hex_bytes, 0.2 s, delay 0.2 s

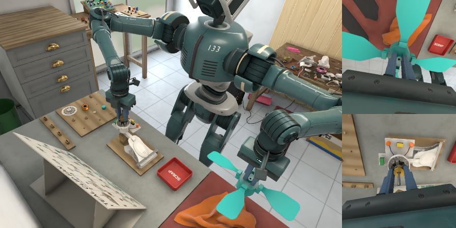R -157 645 688, 0 100 -1, 90 -1 -44, 23. L 265 539 348, 0 100 1, -74 -1 67, 13. Base. Camera 1615, 5 67 74, 100 -7 0

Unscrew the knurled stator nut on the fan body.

7FE8037FF7FB8042B7FFF800800800800800800FFF800800800
